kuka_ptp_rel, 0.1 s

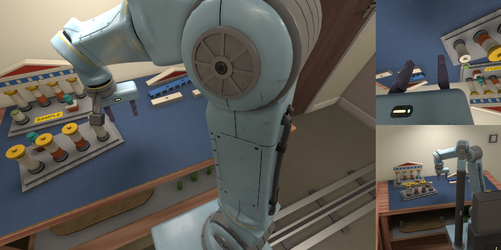R joints -22 8 10 105 -24 80 10, 408 208 148, 0 0 -100, 0 100 0, 51. Torso joints 380. Base. Camera 12 154 505, 61 -25 -75, -39 -92 0

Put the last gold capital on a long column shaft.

PTP_REL {A1 1.87, A2 -1.68, A3 -1.23, A4 2.80, A5 0.89, A6 -1.46, A7 -2.69}
